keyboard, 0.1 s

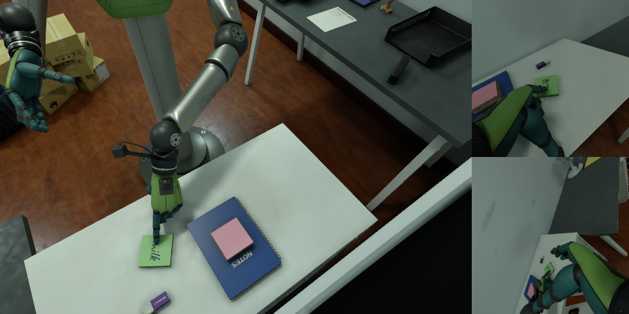R -379 425 419, 84 21 -49, -54 40 -74, 96, tips 15 -12 123, 21 106 124, 4 106 125, -13 107 122, -28 104 102. L -212 701 287, -37 92 -8, -32 -5 94, 96, tips 13 31 113, 22 -122 116, 6 -44 74, -10 -40 66, -22 -39 60. Camera 714, 1 83 56, 100 -1 0

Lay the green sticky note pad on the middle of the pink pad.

L> d1 r1 w15 x1 index 1 -1 -1
